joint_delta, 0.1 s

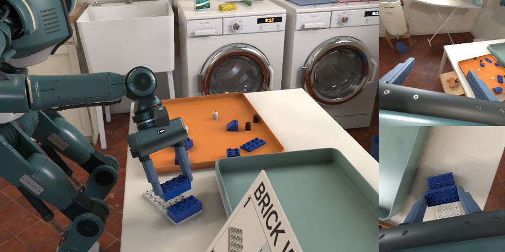R joints 40 76 -48 99 -129 78 78, 460 -526 61, 27 -38 -89, -82 -57 0, 62. L joints 5 97 25 131 -93 54 30, 442 282 379, 82 -29 -50, -35 -93 -4, 110. Torso joints 341. Base. Camera 494 -1158 510, 1 89 -46, 100 -3 -5

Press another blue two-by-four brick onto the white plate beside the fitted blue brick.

R498499499500497497502490 B500500500
